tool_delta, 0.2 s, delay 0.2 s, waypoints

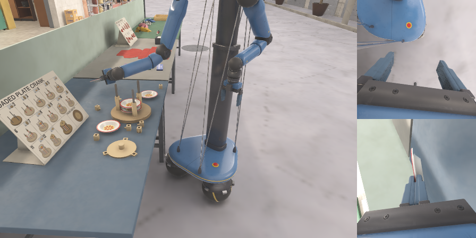R -499 576 1529, -65 38 66, 26 92 -28, 3. L 315 618 1288, 0 100 0, 73 0 -68, 94. Base. Camera 681, 1 50 87, 100 -1 0

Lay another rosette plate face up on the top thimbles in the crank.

R493477385505480495497 L500500500500500500500 B500500499
